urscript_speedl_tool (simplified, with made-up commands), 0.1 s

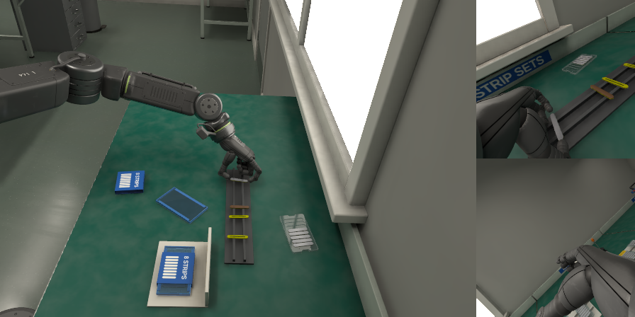R -419 308 12, 71 10 70, 71 -8 -70, 81, tips 13 -10 103, 18 89 104, 3 90 105, -11 90 102, -24 88 86. L 34 617 713, -5 94 -34, -99 0 15, 31, tips 12 -10 91, 13 -69 92, 5 -37 63, -9 -34 56, -18 -33 50. Base. Camera 630, 3 61 79, 100 -5 0

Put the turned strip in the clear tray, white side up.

right: speedl(in_tool([0.000, 0.000, 0.000, 0.00, 0.00, 0.00]), a=5)
right: rq_move(0)
right: set_thumb([0.000, 0.000, 0.000])
right: set_index([0.000, 0.000, 0.000])
right: set_middle([0.000, 0.000, 0.000])
right: set_ring([0.000, 0.000, 0.000])
right: set_little([0.000, 0.000, 0.000])
left: speedl(in_tool([0.000, 0.000, 0.000, 0.00, 0.00, 0.00]), a=5)
left: rq_move(171)
left: set_thumb([0.005, -0.023, -0.012])
left: set_index([0.005, 0.026, 0.000])
left: set_middle([0.000, 0.000, 0.000])
left: set_ring([0.000, 0.000, 0.000])
left: set_little([0.000, 0.000, 0.000])
set_base([0.000, 0.000, 0.00])
